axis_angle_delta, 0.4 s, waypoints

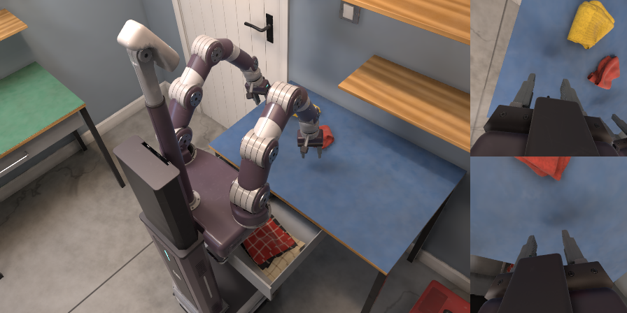R 456 -132 855, 9 -6 -99, 59 -80 10, 53. L 531 191 892, 20 -15 -97, 27 -94 20, 53. Base. Camera -398 -720 2066, 40 51 -76, 71 -70 -9

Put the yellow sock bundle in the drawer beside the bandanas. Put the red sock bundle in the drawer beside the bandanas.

right position: 3.2 2.3 0.3; rotation: -0.13 -0.21 0.97 17.6
left position: 5.8 -1.1 -0.4; rotation: -0.27 -0.74 -0.62 4.1
base: 0.0 0.0 0.0
